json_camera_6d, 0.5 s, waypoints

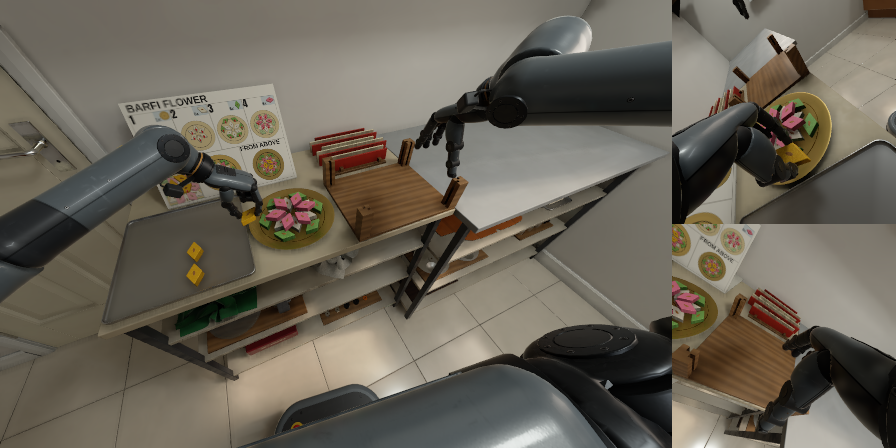R 222 -150 495, 0 67 75, -25 -72 65, 96, tips 17 -13 122, 29 106 123, 6 107 125, -18 107 121. L -225 -33 578, -1 68 74, -91 30 -28, 16, tips 16 -22 124, 25 -64 125, 6 -45 65, -13 -42 58. Camera 498, 0 -67 -74
{"right": {"position": [0.222, -0.150, 0.495], "rotation": [-0.968, 0.189, -0.168, -0.253, -0.721, 0.646], "gripper": 0.096, "thumb": [0.017, -0.013, 0.122], "index": [0.029, 0.106, 0.123], "middle": [0.006, 0.107, 0.125], "ring": [-0.018, 0.107, 0.121]}, "left": {"position": [-0.225, -0.033, 0.578], "rotation": [0.411, 0.673, -0.614, -0.912, 0.299, -0.282], "gripper": 0.016, "thumb": [0.016, -0.022, 0.124], "index": [0.025, -0.064, 0.125], "middle": [0.006, -0.045, 0.065], "ring": [-0.013, -0.042, 0.058]}}

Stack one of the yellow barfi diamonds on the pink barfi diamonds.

{"right": {"position": [0.222, -0.150, 0.495], "rotation": [-0.968, 0.187, -0.168, -0.251, -0.721, 0.646], "gripper": 0.096, "thumb": [0.017, -0.013, 0.122], "index": [0.029, 0.106, 0.124], "middle": [0.006, 0.107, 0.125], "ring": [-0.018, 0.107, 0.121]}, "left": {"position": [-0.122, -0.065, 0.611], "rotation": [0.152, 0.737, -0.659, -0.988, 0.113, -0.101], "gripper": 0.000, "thumb": [0.017, -0.031, 0.123], "index": [0.024, -0.055, 0.123], "middle": [0.006, -0.045, 0.065], "ring": [-0.013, -0.041, 0.059]}}
